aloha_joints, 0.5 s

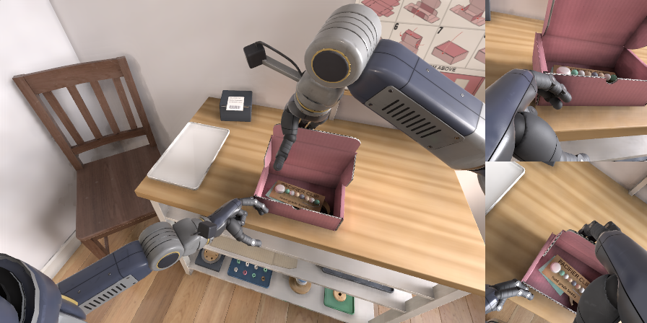R joints 16 95 -65 90 76 -101 78, 466 14 1008, -26 19 -94, 96 -4 -28, 96, tips 15 -36 106, 21 130 107, 4 131 108, -13 131 105, -31 125 83. L joints 92 42 -125 120 33 -25 59, 401 36 809, 10 -79 -60, -99 -1 -15, 66, tips 15 -6 124, 23 -88 125, 6 -87 125, -10 -40 66, -22 -39 59. Torso joints 474. Base. Head 12 46. Camera 111 17 1336, 68 14 -72, 21 -98 0
[1.606, 0.737, -2.190, 2.089, 0.572, -0.428, 1.031, 0.69, 0.015, -0.006, 0.124, 0.023, -0.088, 0.125, 0.006, -0.087, 0.125, -0.010, -0.040, 0.066, -0.022, -0.039, 0.059, 0.271, 1.654, -1.143, 1.571, 1.322, -1.759, 1.358, 1.00, 0.015, -0.036, 0.106, 0.021, 0.130, 0.107, 0.004, 0.131, 0.108, -0.013, 0.131, 0.105, -0.031, 0.125, 0.083, 0.474, 0.000, 0.000, 0.000, 0.208, 0.803]

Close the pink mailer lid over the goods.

[1.604, 0.736, -2.187, 2.088, 0.573, -0.428, 1.031, 0.69, 0.015, -0.007, 0.124, 0.023, -0.088, 0.125, 0.006, -0.089, 0.125, -0.010, -0.040, 0.066, -0.021, -0.039, 0.059, 0.314, 1.586, -1.238, 1.761, 1.407, -1.709, 1.515, 1.00, 0.015, -0.035, 0.107, 0.021, 0.130, 0.107, 0.004, 0.130, 0.108, -0.013, 0.131, 0.105, -0.031, 0.124, 0.084, 0.474, 0.000, 0.000, 0.000, 0.207, 0.803]
